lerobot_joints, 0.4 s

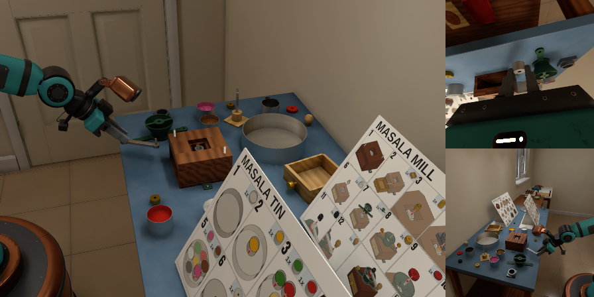R joints 2 -22 139 -6 23 8, 534 -26 65, 63 -6 -77, 10 99 0, 22. Camera 364 -1056 747, 34 74 -58, 91 -41 1
{"j1.pos": 2.1, "j2.pos": -21.6, "j3.pos": 138.9, "j4.pos": -5.8, "j5.pos": 23.3, "j6.pos": 8.2, "grip.pos": 20}

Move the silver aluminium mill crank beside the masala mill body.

{"j1.pos": 6.1, "j2.pos": -20.5, "j3.pos": 138.3, "j4.pos": 19.7, "j5.pos": 24.4, "j6.pos": -27.3, "grip.pos": 0}
